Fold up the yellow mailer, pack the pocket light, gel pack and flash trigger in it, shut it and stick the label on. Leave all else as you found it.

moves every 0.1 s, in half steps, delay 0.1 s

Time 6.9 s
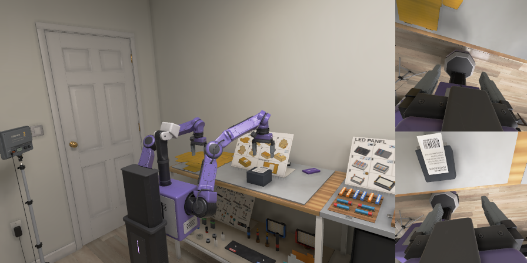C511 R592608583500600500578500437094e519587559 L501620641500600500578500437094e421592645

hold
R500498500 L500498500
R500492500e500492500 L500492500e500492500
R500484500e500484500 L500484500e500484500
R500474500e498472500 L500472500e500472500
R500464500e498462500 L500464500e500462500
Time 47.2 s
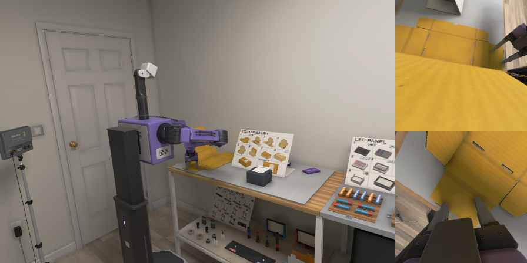C511 R485658690499595531600500503064e534582608 L490627746549573453431500428000e390563738

L454486546488500488500
L481494523494502494500
L496500508
hold
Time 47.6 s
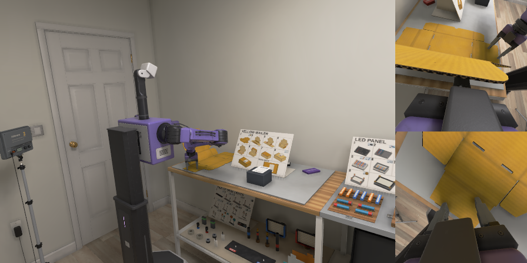C511 R485658690499595531600500503064e534582608 L481623755555565448431500428000e384566738

hold
L477490525
L452476546498496502510
L424460559492480504508
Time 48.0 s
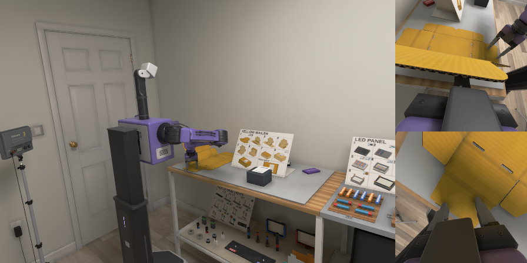C511 R485658690499595531600500503064e534582608 L481623755555564447431500428000e384567738

L412452554484464511503
L416446541475450517500
L429442529467444523515e407474488
L453438516459440530500
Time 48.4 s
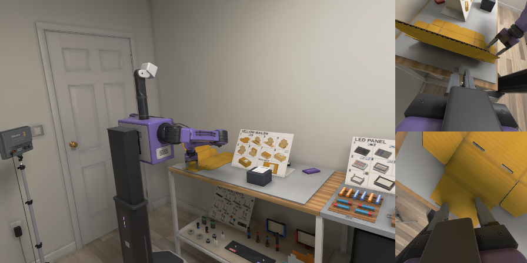C511 R485658690499595531600500503064e534582608 L468616764560564452443493418013e372563738

L474438507453440534509
L496438500451440536500
L512440498449442538510
L526444497449442538500
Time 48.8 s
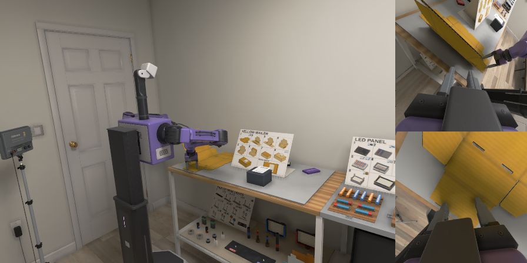C511 R485658690499595531600500503064e534582608 L462606765565564458475466409032e362558736

L538448498449442538509
L548458504449440536500
L556468510449440536509
L565486517449440536500
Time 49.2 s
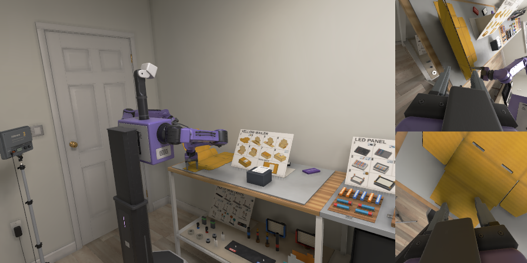C511 R485658690499595531600500503064e534582608 L466597764564566461513441421051e365552736

L569500521451442534500
L553508520465458525500
L533506513
L512504508492490504500
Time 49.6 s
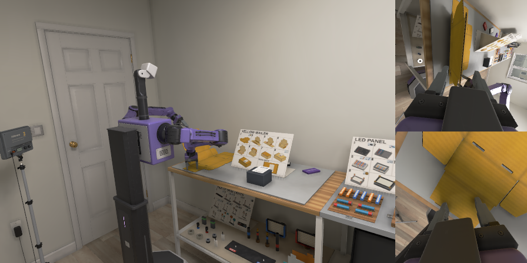C511 R485658690499595531600500503064e534582608 L476595767563568463546429447060e376547736

hold
hold
hold
hold
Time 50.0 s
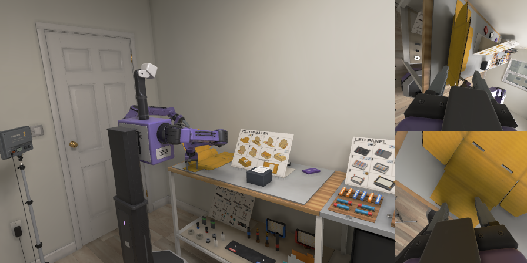C511 R485658690499595531600500503064e534582608 L477596767563568464550428452060e378547736

hold
hold
L504504504
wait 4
L520522491498500500500
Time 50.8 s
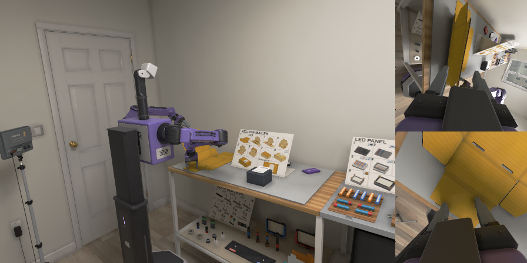C511 R485658690499595531600500503064e534582608 L478596768563568464550428452060e378547736

L537542482496500498500
L551556474e530528507
L551556474
L537540482
